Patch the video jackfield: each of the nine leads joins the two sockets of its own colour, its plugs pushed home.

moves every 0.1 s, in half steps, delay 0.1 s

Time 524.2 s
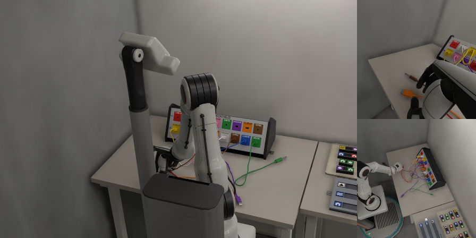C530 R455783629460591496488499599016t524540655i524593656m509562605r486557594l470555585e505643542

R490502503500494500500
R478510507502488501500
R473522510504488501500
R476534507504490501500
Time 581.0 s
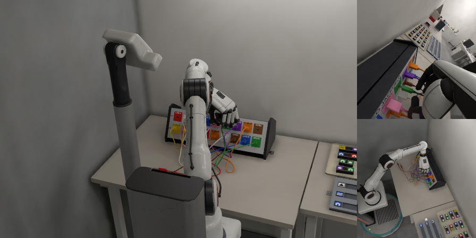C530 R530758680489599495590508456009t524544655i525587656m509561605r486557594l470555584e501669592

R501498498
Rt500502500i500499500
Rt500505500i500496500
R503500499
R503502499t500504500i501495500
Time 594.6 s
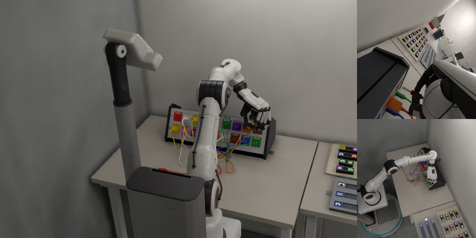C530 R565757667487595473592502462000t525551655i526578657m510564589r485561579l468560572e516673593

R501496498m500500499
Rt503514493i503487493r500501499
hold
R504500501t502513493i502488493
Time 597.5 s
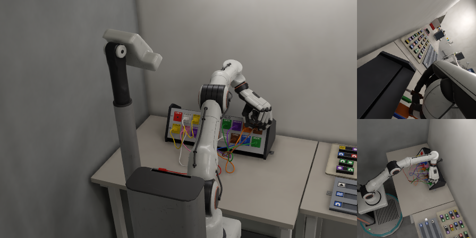C530 R568759671488596474592501462000t524551655i526578658m510564589r486562579l469560572e518678597

Rt500498500i500502500
Rt500497500i500502500
Rt500495500i499506500m500499502r500499501l500499501
Rt500493500i499510499m500499508r500497506l501498505
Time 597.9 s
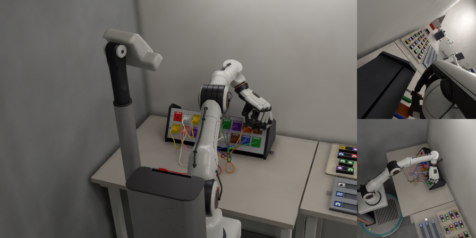C530 R568759672488596474592501462003t524548655i526580658m510564589r486562579l469560572e518678597

Rt500496500i499508499m499499508r500498505l501498504
Rt500499500m499500509r500498509l501498507
Rt500501500m499499508r500499506
Ri500499500m500498505r500500505l500500504
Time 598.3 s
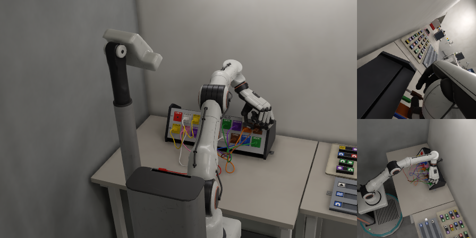C530 R568759671488596474592501462011t524543655i525590657m509562600r486558587l469557579e518678597

Rm500500503r500500503l501500502
Rm500501502r500500503l501500502
Rm500501502l501500502
R499498497r500499502l500500502
Rl500499502
R499496496r500499501
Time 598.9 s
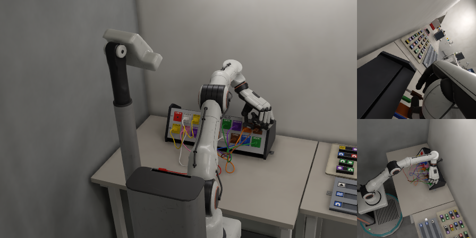C530 R567759671488596474592502462010t524544655i525589657m509561605r486558593l469556584e518678597

R498496493l501499501
R495496485506502500500
R491494478515506499500
R491490471522508499500
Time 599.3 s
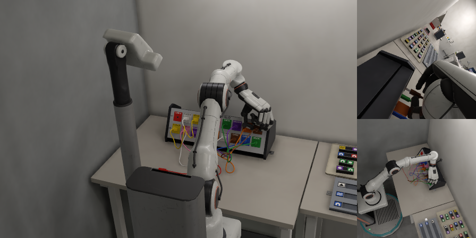C530 R566759669488597479592503460010t524544655i525589657m509561605r486557594l470555585e517672593

R489490471525510500500
R490492475523510500500
R492494480515508499500
R495498490508504501500
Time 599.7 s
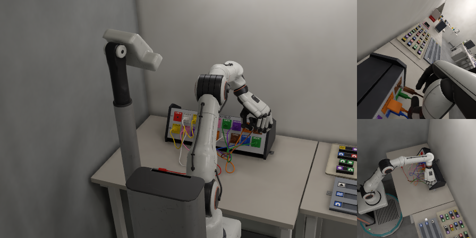C530 R564758665487599495589510456010t524544655i525589657m509561605r486557594l470555585e515662584

R499498496
hold
hold
Rt500502500i500497500
R500498500t500505500i501494500
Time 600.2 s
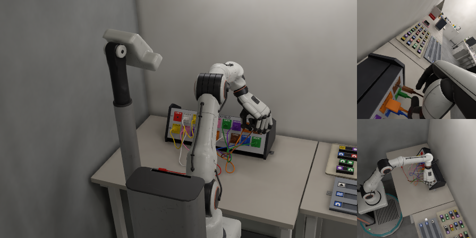C530 R564758665486599497589511455009t524544655i525588657m509561605r486557594l470555585e515660581

hold
Rt500504500i501494500
R501500498i500494500
Rt500503500i500494500
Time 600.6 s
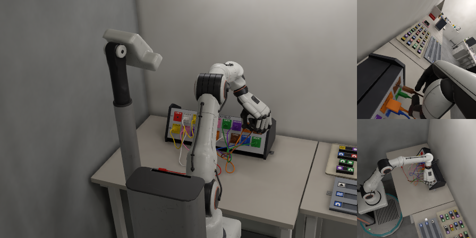C530 R564758665486599497589511455001t524549655i526582657m509562605r486557594l470555585e515660582

Rt500503499i501494499
Rt500504499i501494499
R500498500t500504500
R501500503t501504498i501495497l500500499
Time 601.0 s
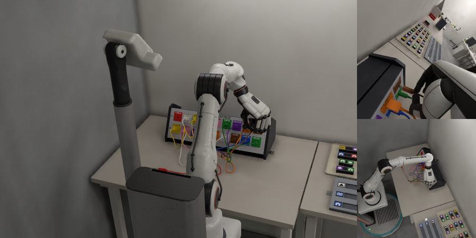C530 R564758665486599497589511455000t524552655i526576658m509562605r486557594l470555585e515661582

R504502508t502515493i503485491m500500497r500501496l500501497
R507504511t504524486i505476484m500500495r500500496l501501496
R507508515t504527485i505474482r500500496l501501496
R506510519m500500495r500500496l501501496
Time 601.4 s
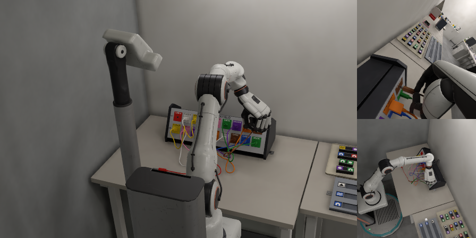C530 R565759667486599497588511455000t524555653i527575657m509562601r486557590l470556581e516663584

R505510523t505525486m500500496r500500496
R504512525m500500496r500501496l500501497
R503510522m500500496r500501496l500501497
R502510524m500500496r500501496l500501497
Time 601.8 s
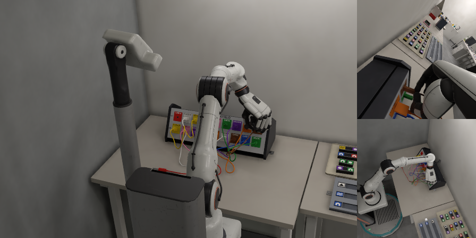C530 R566760670486599497588511454000t523556653i526576657m509562595r486558585l470558576e516666587

Rm500500496r499501496l500501497
R503508520i506473482m500501496l500501497
R504506514r499502498l500501498
R504502508
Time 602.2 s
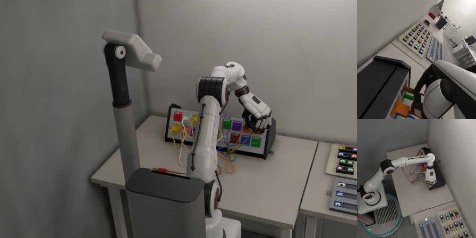C530 R566760670487599498588511453000t522556653i526576657m509563591r486559581l469559573e516666587

R502500505t506524486m500501499r500502499
R501500503
hold
hold
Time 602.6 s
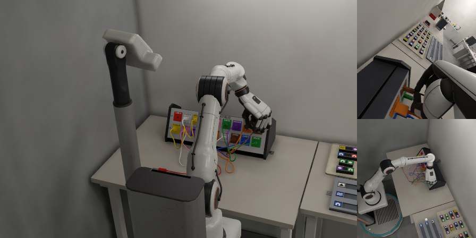C530 R566760670487599498588511454000t523556653i526576657m509564589r486561580l469559572e516665586

R501498503t506523486i506474482
R500494500t505515491i504483488m500500503r500499502l501499502
R497484497t503499499i501500496m500500506r500496505l501498505
R496470492t501488502i498513499m500496511r500497511l502496508
R495458490t500486503i498515500m499498512r500498510l501498509
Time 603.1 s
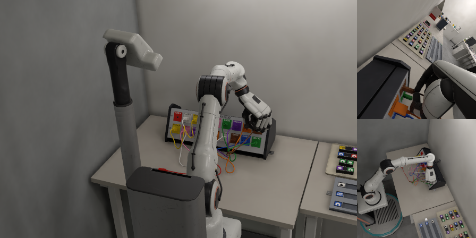C530 R566759669486599497588511455000t525555653i526577655m509563594r486558584l469557576e516664585

R495458490t499488502i498513502l500499506
R498480493t500496500i499504501m500502505r500500503
R501494498m500501502r500500502l500500502
R501500498i500499500
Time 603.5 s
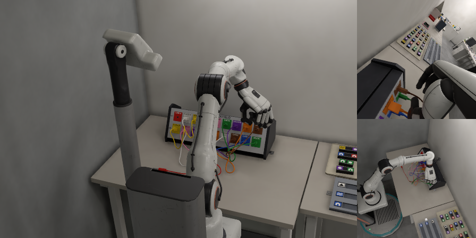C530 R565752668486599497589511455013t524542655i524592657m509562605r486557593l469556584e515661583

hold
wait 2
R501494498
R501484498e499486502
R501468498e499470502
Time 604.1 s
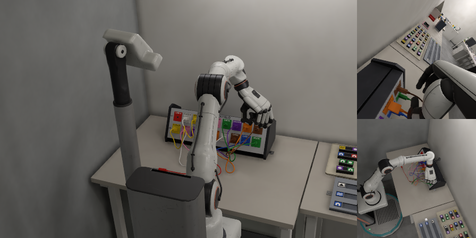C530 R565752668486599497589511455013t524542655i524591657m509562605r486557594l470556585e515660583

R501454498e499460502
R499446497e500458500
R499452497e500460500
R501460498e499464502
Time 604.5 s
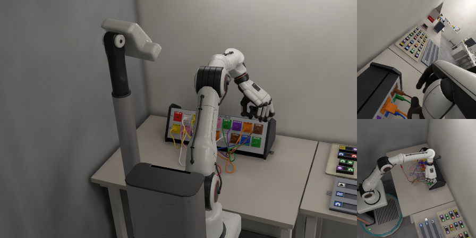C530 R565743668486599497589511455013t524542655i524591657m509562605r486557594l470556585e515653582

R501462498e501464503
R501462498e499462502
R499462497e499462502
R499464497e499462502
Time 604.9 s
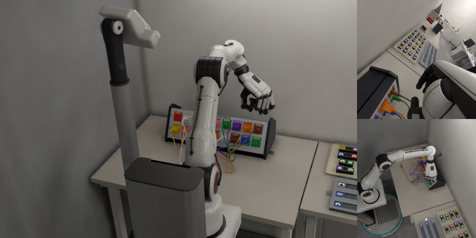C530 R565734668486599497589511455013t524542655i524591657m509562605r486557594l470556585e515645582

R501474496e501466504
R501488496
R501496498
hold
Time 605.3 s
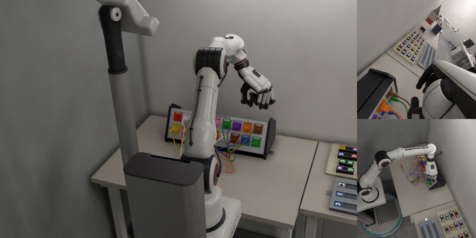C530 R565729668486599497589511455013t524542655i524591657m509562605r486557594l470556585e515638583

hold
hold
B499501500
B499507500
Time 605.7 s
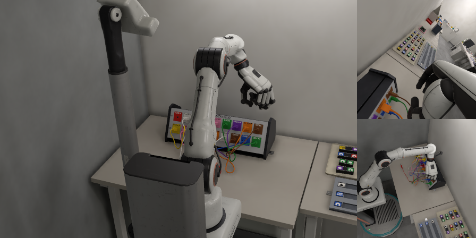C530 R565729668486599497589511455013t524542655i524591657m509562605r486557594l470556585e515638583

B500518500
B500531500
B500542501
B499551501
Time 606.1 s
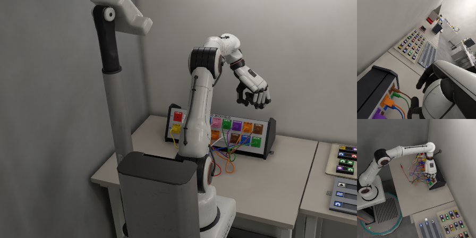C530 R559729670486599497589511455013t524542655i524591657m509562605r486557594l470556585e508638585

B499557501
B499562501
B500563501
B500561501
